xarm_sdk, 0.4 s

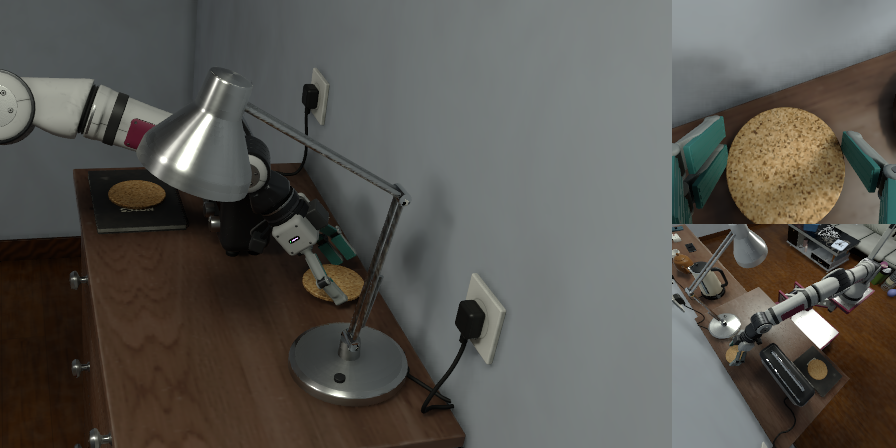R 163 -879 30, -17 -65 -74, -94 34 -8, 97. Camera -944 -409 806, 81 -33 -49, -30 -94 13
arm.set_servo_cartesian([162.5, -879.2, 30.1, -173.9, -41.8, -114.0])
arm.set_gripper_position(689)

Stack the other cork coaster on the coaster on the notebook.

arm.set_servo_cartesian([163.6, -875.0, 44.5, -174.0, -41.7, -113.9])
arm.set_gripper_position(649)
